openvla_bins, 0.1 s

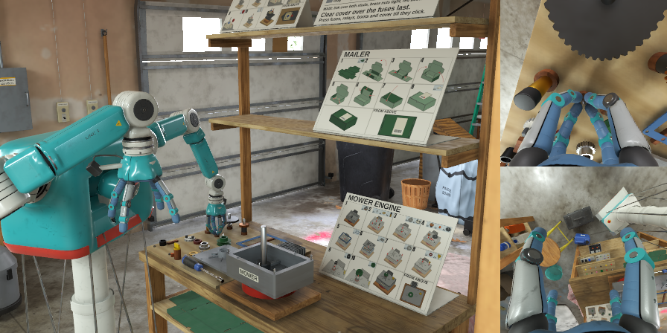R -215 97 1024, 2 98 22, 32 -21 92, 126, tips 0 -73 123, 72 0 123, 0 72 123, -72 0 123. L -140 272 2145, 2 98 21, 90 -11 42, 9, tips 0 11 123, 12 0 123, 0 -12 123, -12 0 123. Base. Camera 751, -2 -98 -21

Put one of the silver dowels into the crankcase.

128 128 128 128 128 128 255 128 128 128 128 128 128 128 128 128 128 128 128 128 128 128 128 128 128 1 128 127 128 127 128 128 128 129 128 129 128 128 128 128 128
